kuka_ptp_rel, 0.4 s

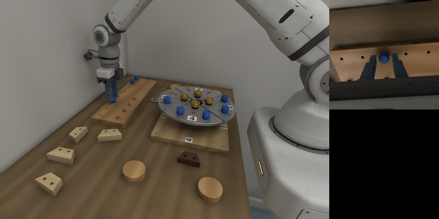R joints 12 49 85 0 46 -12, 667 -131 44, 0 0 -100, -1 -100 0, 32. Torso joints 554. Base. Camera 334 476 388, 17 -84 -51, -97 -23 6

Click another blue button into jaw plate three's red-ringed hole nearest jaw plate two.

PTP_REL {A1 0.00, A2 0.67, A3 -0.06, A4 0.01, A5 -0.60, A6 -0.01}
